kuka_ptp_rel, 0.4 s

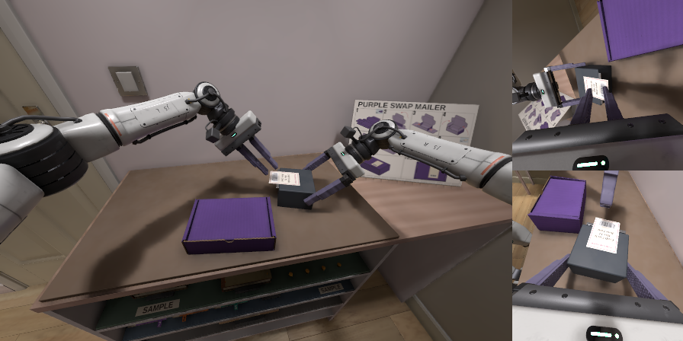R joints 88 39 -92 61 -47 72 -76, 591 -147 60, 0 69 -72, 100 -1 0, 124. L joints 96 18 -90 57 -54 70 -146, 590 -26 134, -1 -64 -77, 2 76 -64, 26. Torso joints 251. Base. Camera 158 2 435, 81 2 -59, 3 -100 0

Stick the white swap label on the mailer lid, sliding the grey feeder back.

R: PTP_REL {A1 0.50, A2 2.73, A3 -1.05, A4 5.43, A5 -1.53, A6 -5.55, A7 5.49}
R: GRIP(109.9)
L: PTP_REL {A1 -2.93, A2 -4.90, A3 1.02, A4 -11.04, A5 0.89, A6 4.99, A7 -9.65}
